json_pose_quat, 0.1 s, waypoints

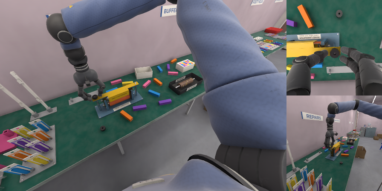R 663 74 916, 0 0 -100, -7 100 0, 36, tips 0 -30 177, 15 28 178, -15 28 178. Base. Camera 132 -32 1370, 66 -26 -71, -36 -93 0
{"arm": {"position": [0.663, 0.074, 0.916], "rotation": [0.002, -0.035, 0.999, 0.002], "gripper": 0.036, "thumb": [0.000, -0.030, 0.177], "index": [0.015, 0.028, 0.178], "middle": [-0.015, 0.028, 0.178]}, "base": [0.000, 0.000, 0.000]}

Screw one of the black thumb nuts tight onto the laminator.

{"arm": {"position": [0.663, 0.074, 0.917], "rotation": [0.001, -0.162, 0.987, 0.003], "thumb": [0.000, -0.031, 0.177], "middle": [-0.015, 0.029, 0.178]}, "base": [0.000, 0.000, -0.001]}
